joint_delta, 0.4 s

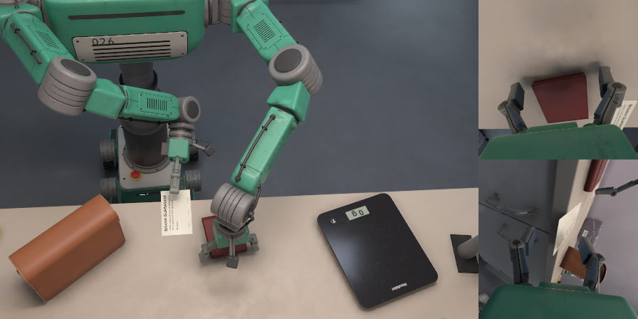R joints 105 -21 57 100 51 97 50, 469 81 903, 89 -18 -43, 42 -9 91, 73. L joints 107 17 56 64 -66 -69 -135, 662 193 918, 9 1 -100, 10 -100 0, 113. Torso joints 287. Base. Camera 1109 59 2060, -52 15 -84, 16 98 8

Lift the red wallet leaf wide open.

R493503497496482507496451 L497500499500499504501500
